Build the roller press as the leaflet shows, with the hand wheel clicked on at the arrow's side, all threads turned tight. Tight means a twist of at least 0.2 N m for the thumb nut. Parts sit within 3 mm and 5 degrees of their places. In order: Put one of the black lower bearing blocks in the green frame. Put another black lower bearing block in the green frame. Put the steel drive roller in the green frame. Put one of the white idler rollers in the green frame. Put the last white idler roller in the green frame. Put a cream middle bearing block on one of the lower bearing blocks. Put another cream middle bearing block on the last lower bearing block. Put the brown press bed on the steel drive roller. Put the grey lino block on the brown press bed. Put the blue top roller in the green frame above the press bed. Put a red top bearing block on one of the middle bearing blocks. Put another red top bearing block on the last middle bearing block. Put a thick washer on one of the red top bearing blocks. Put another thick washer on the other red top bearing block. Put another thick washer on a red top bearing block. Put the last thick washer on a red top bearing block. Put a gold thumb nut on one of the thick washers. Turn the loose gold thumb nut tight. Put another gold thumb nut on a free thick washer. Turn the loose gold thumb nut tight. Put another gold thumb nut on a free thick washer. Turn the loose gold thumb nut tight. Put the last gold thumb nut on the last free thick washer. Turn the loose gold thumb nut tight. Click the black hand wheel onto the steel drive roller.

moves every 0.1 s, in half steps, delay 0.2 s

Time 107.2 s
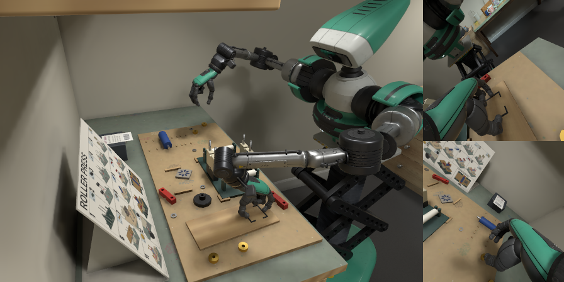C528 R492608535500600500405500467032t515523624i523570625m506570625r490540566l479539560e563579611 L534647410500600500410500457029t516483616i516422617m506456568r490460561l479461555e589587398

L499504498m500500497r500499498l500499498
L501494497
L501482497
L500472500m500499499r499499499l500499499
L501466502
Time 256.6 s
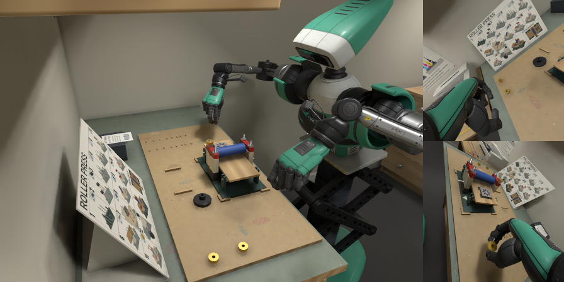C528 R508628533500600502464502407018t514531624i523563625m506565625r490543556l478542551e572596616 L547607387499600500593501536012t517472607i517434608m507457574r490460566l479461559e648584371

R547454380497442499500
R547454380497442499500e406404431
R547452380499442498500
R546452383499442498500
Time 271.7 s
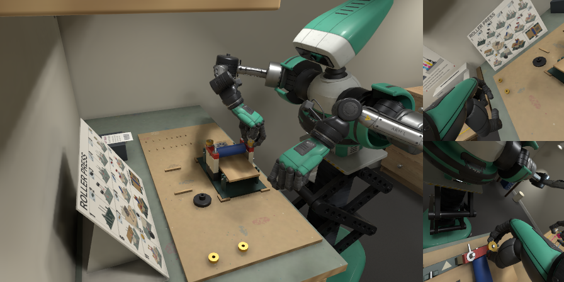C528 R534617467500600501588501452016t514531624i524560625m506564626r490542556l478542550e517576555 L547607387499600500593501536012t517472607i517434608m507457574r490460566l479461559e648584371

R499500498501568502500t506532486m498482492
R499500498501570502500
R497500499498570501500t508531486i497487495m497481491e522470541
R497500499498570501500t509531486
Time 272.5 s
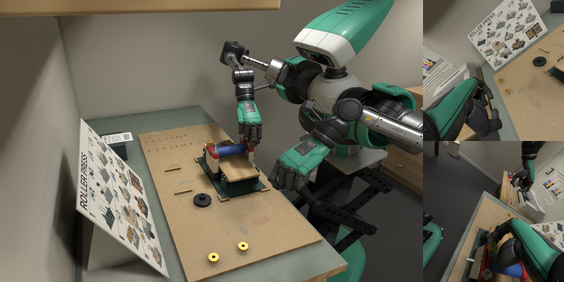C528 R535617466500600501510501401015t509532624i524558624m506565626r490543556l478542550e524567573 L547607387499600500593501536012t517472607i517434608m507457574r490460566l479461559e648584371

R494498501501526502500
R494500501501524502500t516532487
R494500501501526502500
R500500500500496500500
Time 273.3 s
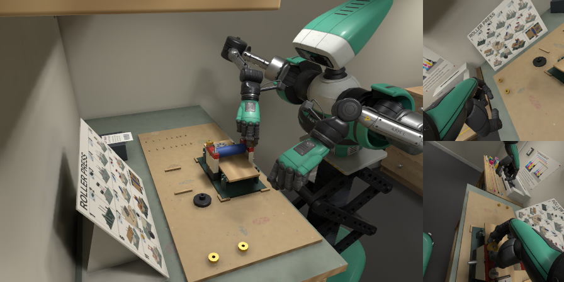C528 R535617466501600500486500401014t509533624i524558624m505564626r490543556l478542550e526562574 L547607387499600500593501536012t517472607i517434608m507457574r490460566l479461559e648584371

hold
Rt516531486i497487495 Lt501503504i499495506m499500505
Lt501514514i500482515m499497523
Lt500527517i502469516m498468545
Lt498534512i505468509m500442544
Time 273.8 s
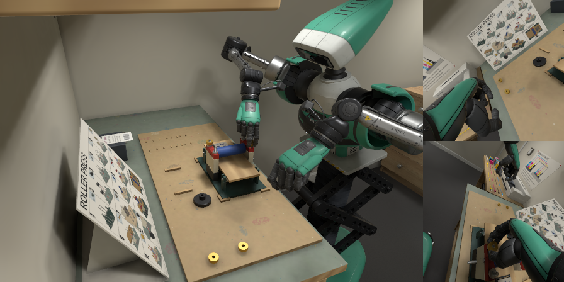C528 R535617466501600500486500401014t510533624i524558625m505564626r490543556l478542550e526562574 L547607387499600500593501536013t517473607i517433610m506457575r490460566l479461559e648584371

Rt516531486 Lt498526503i505482502m500447528
Lt498514499i505492499m502464507
Lt499506499m501485500
Lm501493499
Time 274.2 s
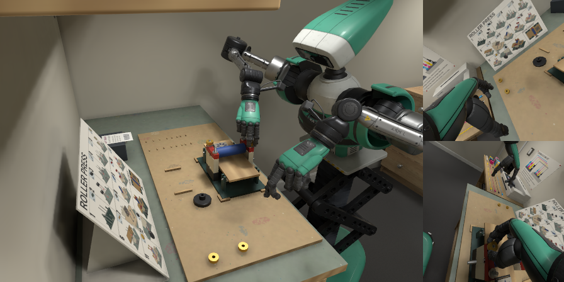C528 R535617466500600500486500401014t511532624i525558625m505564626r490543556l478542550e526562574 L547607387499600500593500536089t516507624i521396625m505408626r490460566l479461559e648584371

hold
Rt512522492i497490496m501486494 Li500499500
Rt504507498i499497499m500496498
Rt500499500i500501500m500501500
R500500500t500499500i500502500m499501500
Rt501499500i500503500m500501500
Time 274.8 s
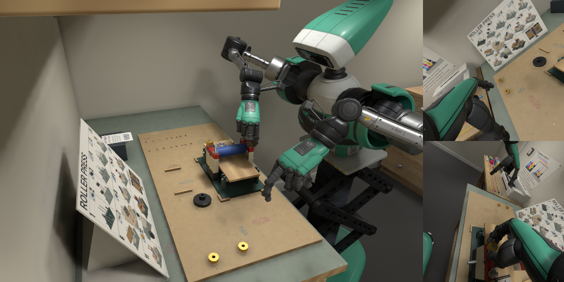C528 R535617466501600500486500401015t512532624i525558625m505565626r490543556l478542550e526562574 L547607387499600500593501536096t515512623i524395625m506394626r490460566l479461559e648584371

Rt501498500i500503500m500502500
Rt502494500i500508500m500506500r500499502l500499501
Rt503492500i500511500m501507499r500498504l500499503
Rt503495500i499509500m501504499r500497505l501498506
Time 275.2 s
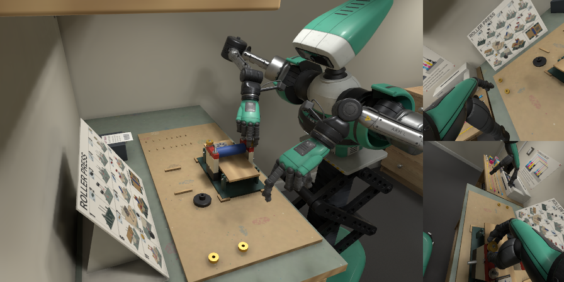C528 R535617466501600500485500401019t511529624i525561625m504567626r490543556l478542550e526562574 L547607387499600500593501536096t515512623i524396625m506394625r490460566l479461559e648584371

Ri499504500m501499499r500498506l501499504
Rm501498500r500500504 L496504500t500492502i500503501m500503500
Rr500501504l501499503 L481524495t500486502i500509501m500509500
Rt500501500r500500502 L461550490t500484501i500512500m500512500
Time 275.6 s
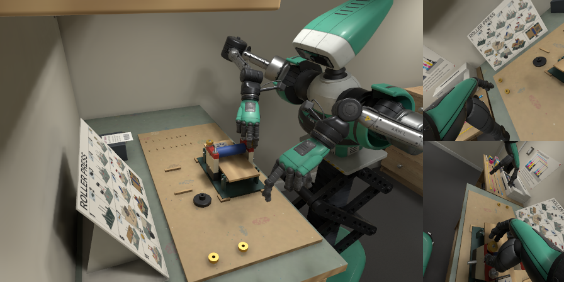C528 R534617466501600500485500401034t514523624i525571625m505572625r490540561l478540555e526562574 L547607387499600500593501536096t515512623i524396625m506394625r490460566l479461559e648584371

Rr500500502 L441576484t500489500i500510500m500512500
R500496500l500500502 L426594479t500491499i500508499m500512500
R498480501r500500501 L419604478500500500500t500489500i500511500m500512500
R495466509500504500500 L422600479t500486500i500511500m500512500
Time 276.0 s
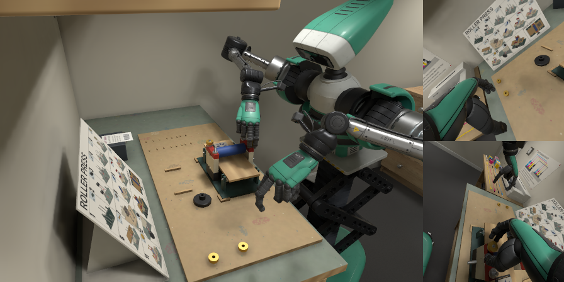C528 R535617466500600500485500401033t515523624i524571625m506571625r490541565l479539558e526562574 L540617385500600500593500536075t515496625i523408626m506405625r490460566l479461559e643582370

R477460538500516500500 L438580483t500488500i500512500m500512500e438484496
R459464567500530500500 L459554489t499500500i501500500m500501500
R446476593500542500500e549518584 L479524496t500496499i500503499m500503499r500500499l500499499
R439488602500546500500e556526585 Lt500501500i500503500m500503500r499500500l500500501
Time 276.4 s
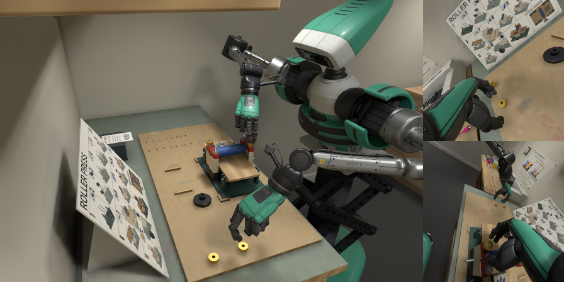C528 R532612469500600500481500402033t515524624i524571625m506571625r490541566l479539559e528561577 L524637381501600501593499536047t515483625i523420626m506420626r490460566l479461559e629578369

R436496605503548501500 L500500500498500501500t500497500m500505500r499500500l500500501
R436496605503548501500 Lt500498500i500504500m500505500r500500501
R436498605503548501500 Lt500495500i500501500m500501500r501500500
R434498606502550499500 Lt500499500i500502500m500502500
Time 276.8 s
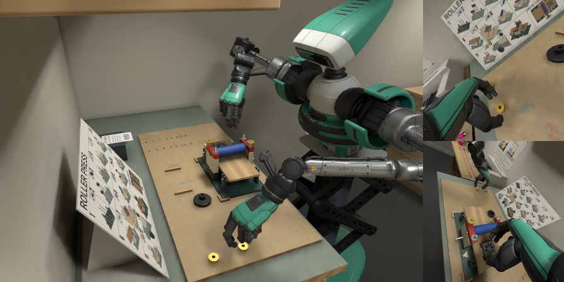C528 R520608489500600499451500413032t515524624i524571625m506571625r490541566l479539559e539567595 L522640380500600500593500536042t515482624i524424625m506424625r490460566l478461559e626577369

R434496606503550501500 Lt500498500i500502500m500502500r500500499
R434496606503548501500 Lt500501500i500501500m500501500
R434496606503548501500
R438498600503546501500
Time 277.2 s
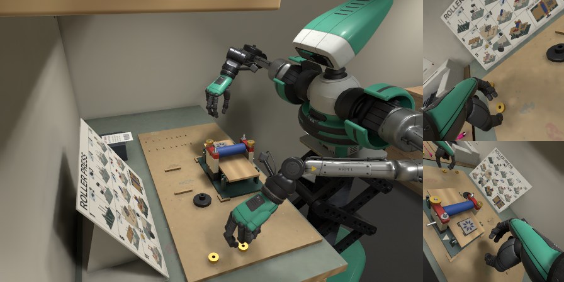C528 R507608511500600499424500435032t515524624i524571625m506571625r490541566l479539559e550577607 L522640380500600500593500535037t515479624i524427625m506427625r490460566l479461560e626577369

R451498579503538501500
R465498556502526499500
R482498529502514499500
hold
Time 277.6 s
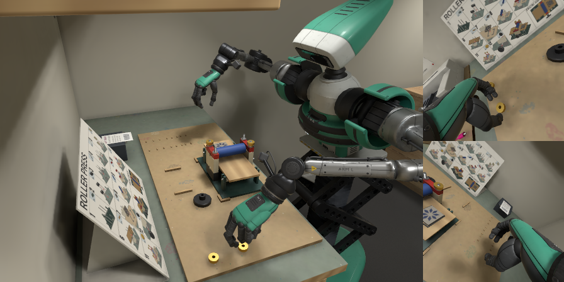C528 R495607531500600500408500461032t515524624i524571625m506571625r490541566l479539559e557583611 L522640380500600499593500536037t515479624i524427625m506427625r490460566l479461560e626577369

hold
L502500499
L502512499502502499500
L502524499
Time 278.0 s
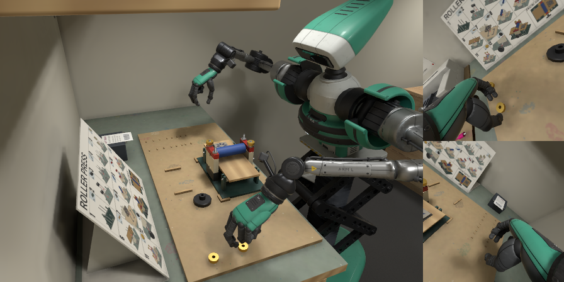C528 R492607534501600500406501467032t515524624i524571625m506571625r490541566l479539559e558583612 L522640380500600499593500536037t515479624i524427625m506427625r490460566l479461560e626577369

L500530500
L500528500t500498500i500503500m500503500
L500518500t500492500i500508500m500508500
L500510500t500489500i500512500m500512500
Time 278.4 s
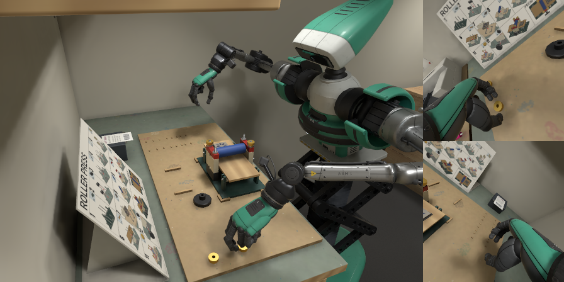C528 R492607534501600501406501467032t515524624i524571625m506571625r490541566l479539559e558583612 L522643380501600500594499535037t515479624i524427625m506427625r490460566l479461560e626578369

L500504500t500494500i500505500m500505500
Lt500495499i500502499m500502499l500500499
Lt501492498i499503499m500503498r500500497l501500497
Lt501490497i499505498m500505498
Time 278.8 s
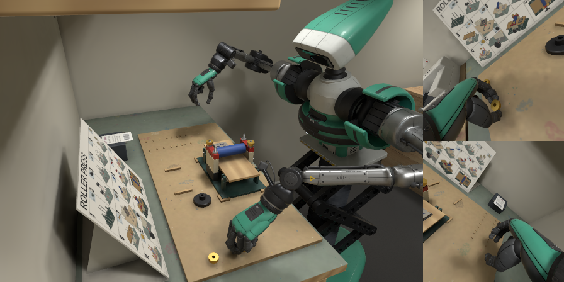C528 R492607534501600501406501467032t515524624i524571625m506571625r490541566l479539559e558583612 L522647380501600500594499535020t515472625i524436626m506436626r490460566l479461560e625579369

Lr500500497l501499497
Lt501491498i500506499m500505499r500500497l501499497
hold
Lr500500497l500500498
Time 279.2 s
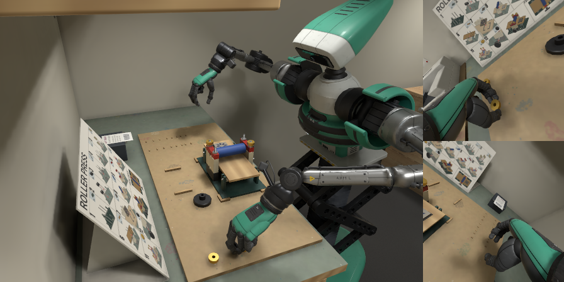C528 R492607534501600501406501467032t515524624i524571625m506571625r490541566l479539559e558583612 L522647380501600500594499535019t515470624i523436625m506436625r490460563l479461557e625579369

L501498502r500499497l500500498
L501486502
L501470502r500499498l500499498
L499436507500496500500
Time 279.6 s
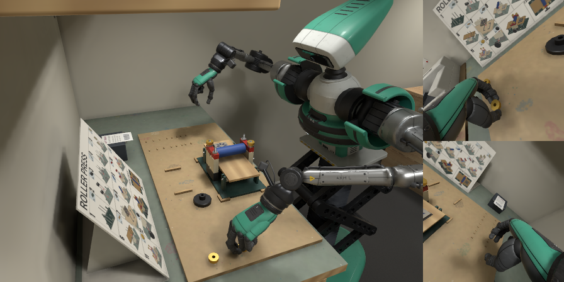C528 R492607534501600501406501467032t515524624i524571625m506571625r490541566l479539559e558583612 L522647380501600500594499535018t515470624i524436625m506437625r490460560l479460554e625579369

L495412519500488500500t501490497r500499498e494476502
L489418550500468500500e467458510
L482444581500450500500l500499499
R498502501 L479464598499442498500r499499499
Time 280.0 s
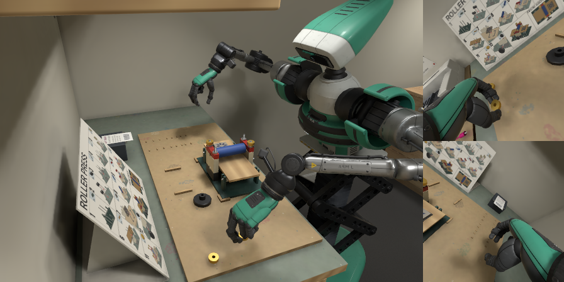C528 R492607534501600501406501467032t515524624i524571625m506571625r490541566l479539559e558583612 L521635381501600500592499538018t515470624i524436625m506437625r490459557l479459552e626577369

L476466602499440498500
L480468600499440498500e384446554
L480466600500440500500e384448569
L480466600500440500500e388456580
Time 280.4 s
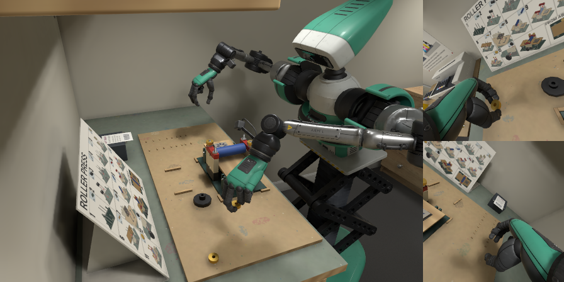C528 R492607534501600501406501467032t515524624i524571625m506571625r490541566l479539559e558583612 L518626397500600501575499566018t515470624i524436625m506437625r490458556l478458551e609566374

L480468600500440500500e394468589
L477468599499440498500e404472597
L477466599499440498500e418460613
L480468600500440500500e432454627
